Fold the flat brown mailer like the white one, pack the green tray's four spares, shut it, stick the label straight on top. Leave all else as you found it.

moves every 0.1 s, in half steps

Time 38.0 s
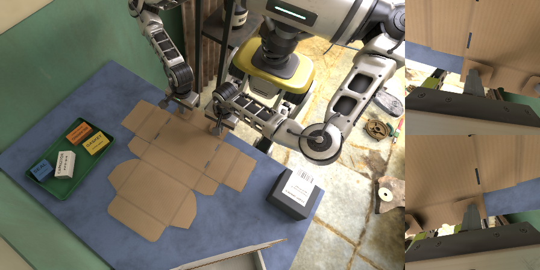C564 R488697373497600502413497549000e455632435 L525695352503600498413504549000e573621305

R466452484 L499456460
R451450459 L486464434
R437468442 L478478417
R429488437 L479492411e521476478
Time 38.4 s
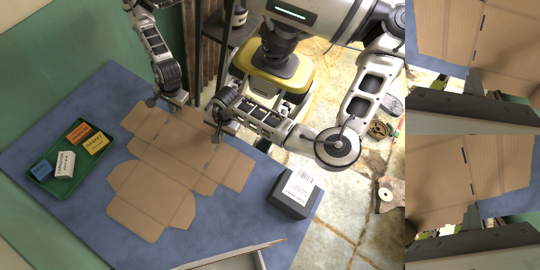C564 R478688366497600502413497550000e452628431 L523688340503600498413504549000e578615300

R421502442 L487504408e523480481
R414510449 L494510406
R411514454 L496512405
R411514454 L496514405
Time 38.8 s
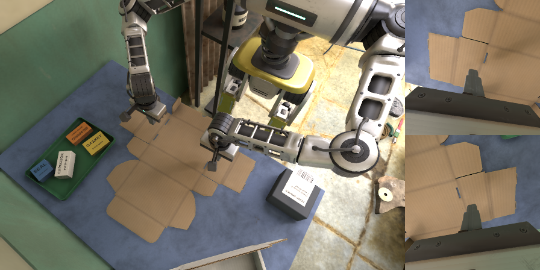C564 R463689356498600502413497549000e451629425 L521689322503600499413504549000e583612296

R411512454 L496514407
R415514455 L497516411
R428524461 L497522427
R447532469 L499530445e498508504
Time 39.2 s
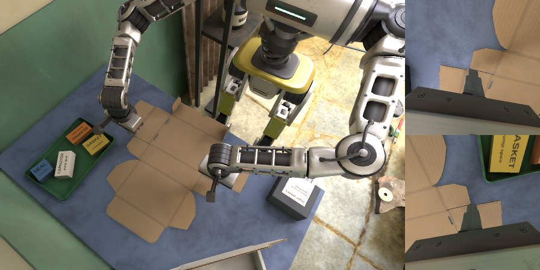C564 R444692346498600502413497550000e451630415 L520692303503600499413504549000e585613296

R472536480 L500536470e493512507
R491536491 L500534488e493516509
R501522496 L500522500e497510506
R502508500
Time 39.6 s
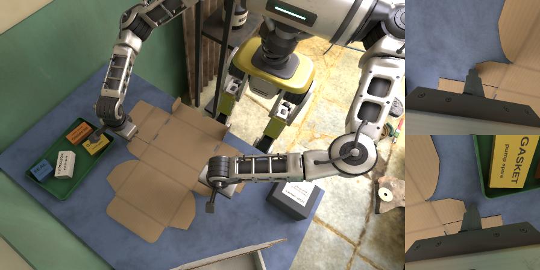C564 R439700342497600502413497549000e453632411 L520699297503600498413504549000e584615297

hold
hold
R501502496 L496508498
R501502492 L495510495
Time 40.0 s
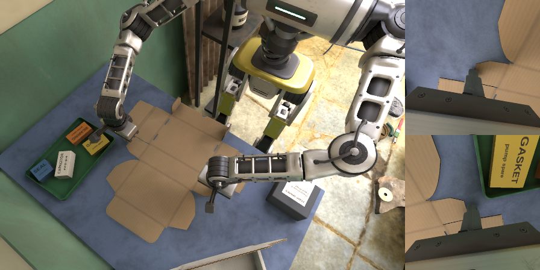C564 R439700342497600502413496549000e453632411 L519699297503600498413504550000e584615297

R505502489 L495512495
R509502489
R511492491
R513480490
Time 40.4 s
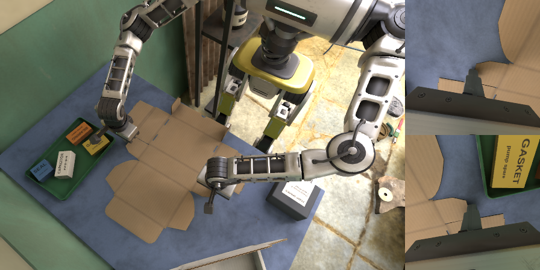C564 R439698341496600502413495550000e453633410 L519699296504600498413504550000e583615298

R518464488
R524456485498498498500
R533456480
R541462475
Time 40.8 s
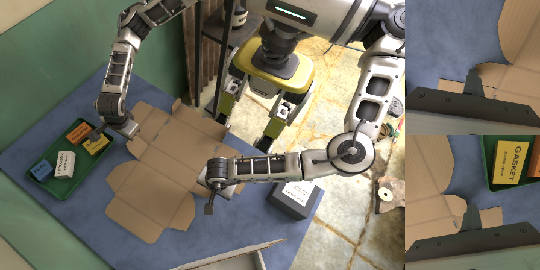C564 R443689339495600503413494549000e452631410 L519699296503600498413504549000e583615298

R552474468
R561488465
R565510464
R557520467
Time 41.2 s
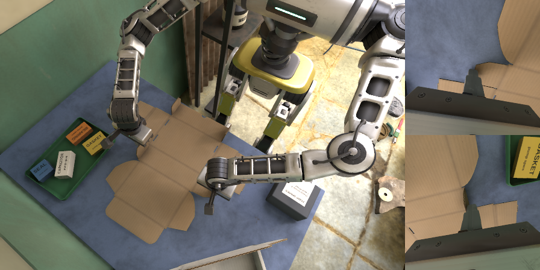C564 R455687332496600502413496549000e454633404 L519699295503600498413504549000e583615297

R546532474e517516474
R535540480e517514480 L501510506
R522542487 L499500506
R513538492 L501494504
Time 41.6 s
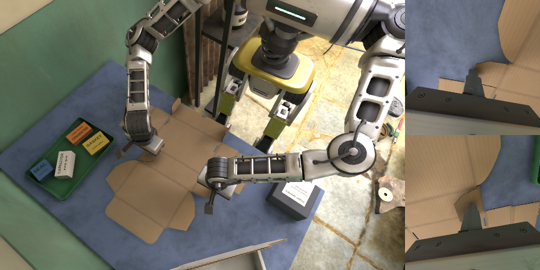C564 R462695328497600502413496549000e458636399 L519699296503600498413504550000e583615297

R504530499 L511492495
R500522500 L522496489
L517508490
L502516498
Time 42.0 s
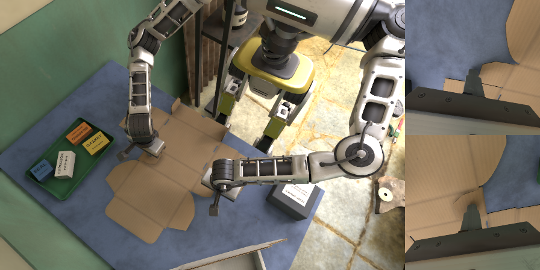C564 R462698328497600501413496549000e459637399 L522698295503600498413504549000e586615296

L492512503
L487502508
L487492506
L489480505
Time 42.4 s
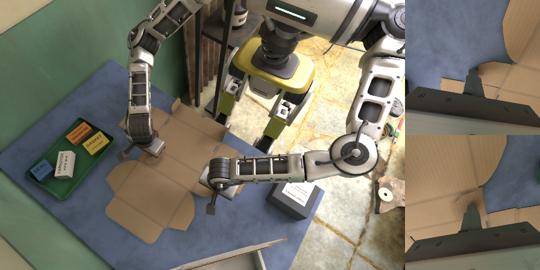C564 R462698328497600502413497549000e459637399 L520698296504600498413504549000e585616297

L487464504
L481456510
R500512500 L470454516
L461460521
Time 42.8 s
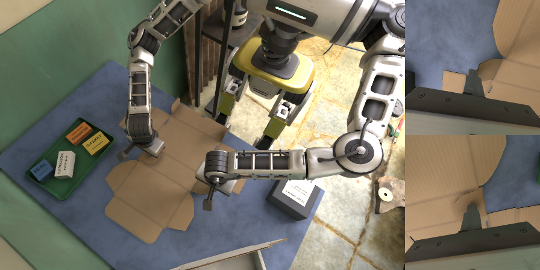C564 R462698328496600502413496549000e459637399 L517689297504600497413505549000e583612296

L450470528e464482512
L441484533
L433508538
L439524533
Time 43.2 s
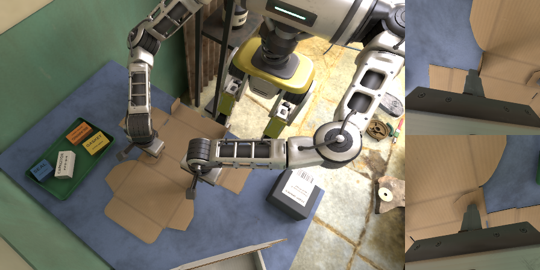C564 R462698328497600502413496549000e459637399 L507687303504600498413504549000e574610301

L450532526
L463538520
L476540511
L487538506
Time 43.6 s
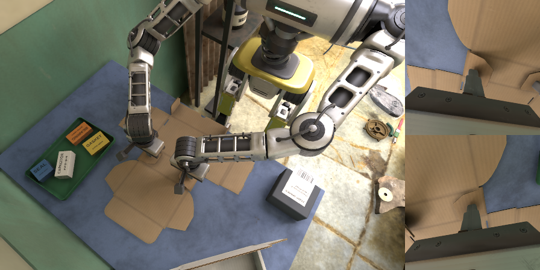C564 R462698328497600502413496549000e459637399 L498695308503600498413504549000e565616309

L494524501
hold
hold
hold
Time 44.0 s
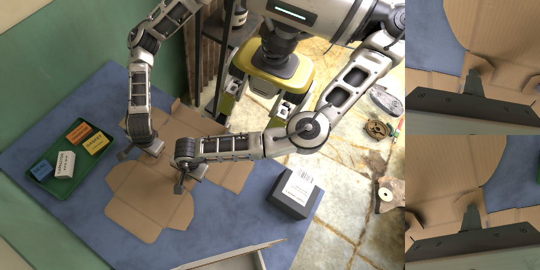C564 R462698328496600502413496549000e459637399 L498697308503600498413504549000e564617311

hold
hold
L498502498
hold
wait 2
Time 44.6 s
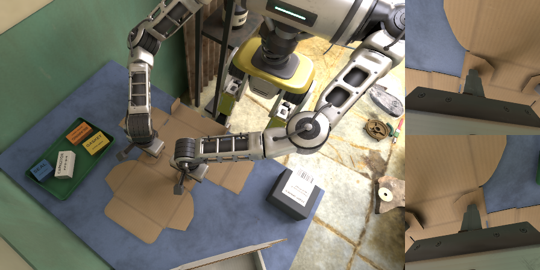C564 R462698328496600502413496549000e459637399 L498697308503600498413504549000e564617311

R494490503 L501490494
R489468509 L505476493
R494450531500502500500 L516462500
R507450557 L526458517e529470465
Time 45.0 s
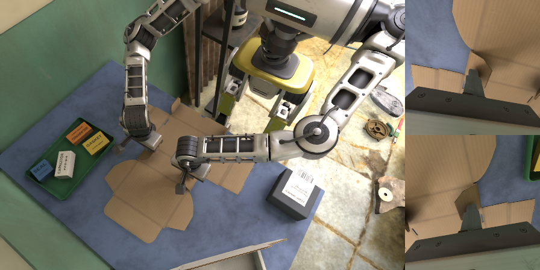C564 R461692331497600502413496550000e456635402 L499692307503600498413504549000e566615307

R502470579 L531468538
R487490587 L533484555
R461504582 L524498564
R440510573 L512508568
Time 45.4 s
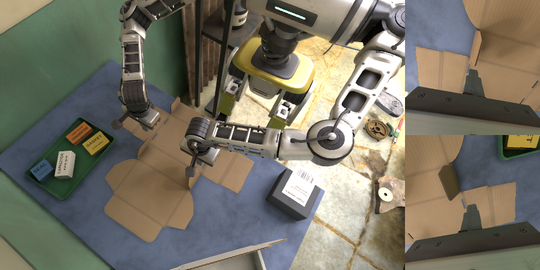C564 R456688350497600502413496550000e451630419 L506688320503600498413504549000e571612303

R429514570 L500516564
R427514569 L493522558
R427512569 L493528541e481512520
R431514568 L495532526
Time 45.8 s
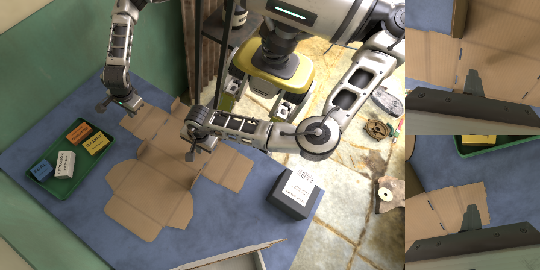C564 R440691365497600502413497550000e448621433 L505693330503600498413504549000e568615307

R443522555 L498536512
R456532543 L499536506
R477536523 L500532500
R495536507 L500524500
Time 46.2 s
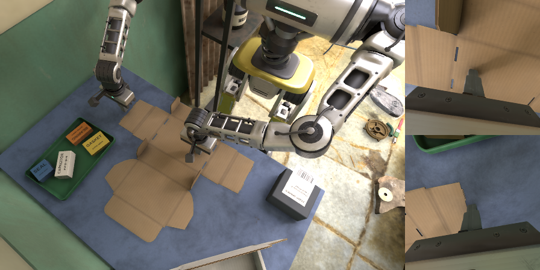C564 R433698373497600502413497550000e448617438 L505699331503600498413504549000e567619309

R502524500 L500520500
hold
hold
R506502499
R512502498
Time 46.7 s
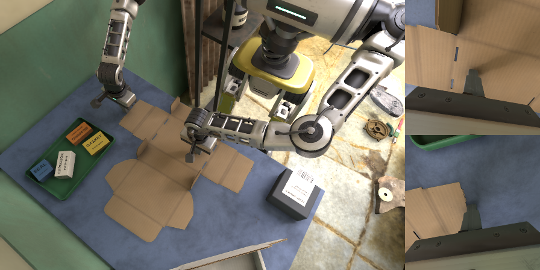C564 R434700373497600502413496550000e449619438 L505699331503600498413504549000e566619310

R512498498
R512490498
R515474494
R520460488499500496500
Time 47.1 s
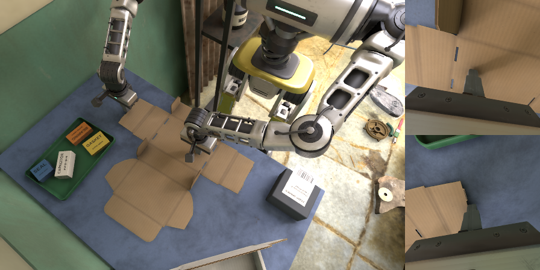C564 R435697373495600502414495550000e448617438 L505699331504600498413504550000e566619310

R535448478494500487500
R554444469487500476500
R578464453482498467500
R589494449482498465500e501512492
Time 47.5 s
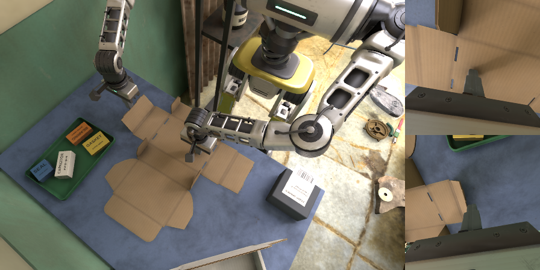C564 R444686368508600495414509550000e447613440 L505699331503600498413504550000e566619310

R552532468489500476500
R509556493
R491566505498500498500
R491558505
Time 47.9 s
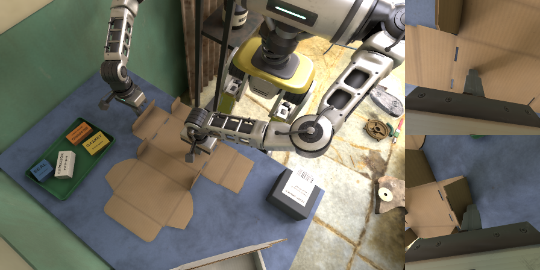C564 R450693364518598490415520549000e449619438 L505699331503600498413504550000e566619310

hold
R504508497
R513478492
R520454488
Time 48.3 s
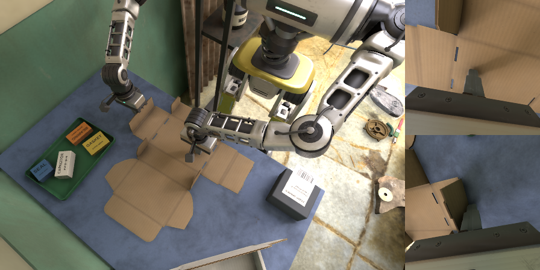C564 R449696365517598490415520550000e449619438 L505699331504600498413504550000e566619309

R533440480500498500500
R546442474503498504500
R559454467507500509500
R561466463508500513500
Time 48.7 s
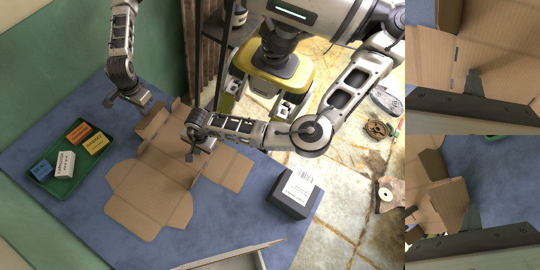C564 R455685361513599492415515550000e448618435 L505699331503600498413504550000e566619310

R544460473510498517500
R524442487512498520500
R515424496510500517500
R519422494507500511500 L502514498
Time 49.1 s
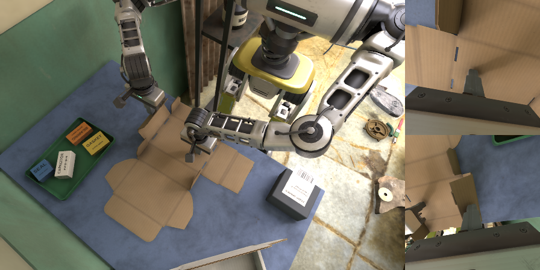C564 R464671357499600501413499550000e447621426 L505699331503600498413504550000e566619310

R539458477 L506488499
R557506461 L517460496500500500500
R562548459 L543458477e540468457
R551574466 L571478461e565474446
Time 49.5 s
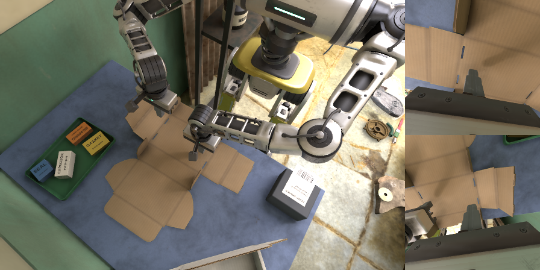C564 R474670350497600502413496550000e450628415 L509693330503600498413504550000e571615304

R531592480 L587496451e579484448
R511600493 L587502449e584486454
R502600500 L587502451
R500592500 L589502451
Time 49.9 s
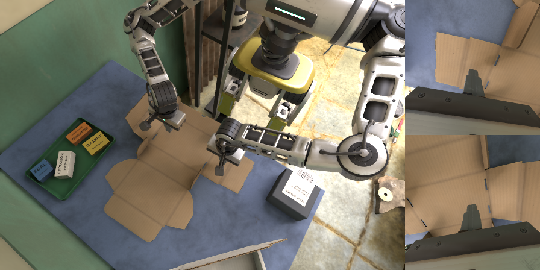C564 R478688348497600502413496550000e455636414 L526692320503600498413503550000e589612294

R500568500 L589504449
R500542500 L585504450
R500520500 L574512457e570486489
L557526467
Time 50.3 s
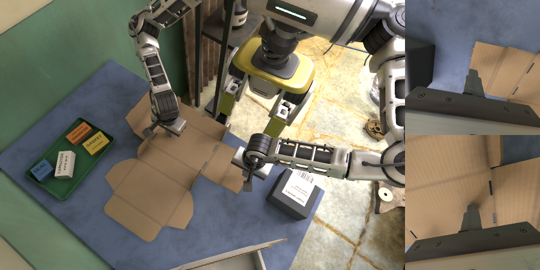C564 R478699348497600502413496550000e457638415 L546694309503600498413503550000e607609290

L529534479
L509536493
L498524500
hold
